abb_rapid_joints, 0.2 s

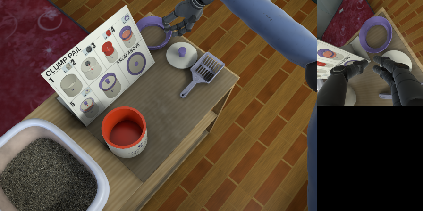R joints 114 48 -119 56 -64 37 -134, 1002 -572 178, 33 36 -87, -41 -78 -47, 11, tips 0 -16 177, 15 17 180, -15 18 179. Torso joints 531. Base. Camera 444 -28 1173, 30 -26 -92, -65 -76 0
MoveAbsJ [114.3,48.2,-119.3,56.5,-63.8,36.7,-133.9], vmax, fine, tool0;
g_MoveTo 11.5;
Set_thumb [0.0,-16.1,176.6];
Set_index [15.2,17.2,179.6];
Set_middle [-15.2,18.5,178.9];
Set_torso [531.3];
Set_base [0.0,0.0,0.0];

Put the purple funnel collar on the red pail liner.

MoveAbsJ [110.5,45.1,-121.3,45.5,-63.2,42.8,-136.4], vmax, fine, tool0;
g_MoveTo 11.2;
Set_index [15.2,17.1,179.6];
Set_middle [-15.2,18.1,178.6];
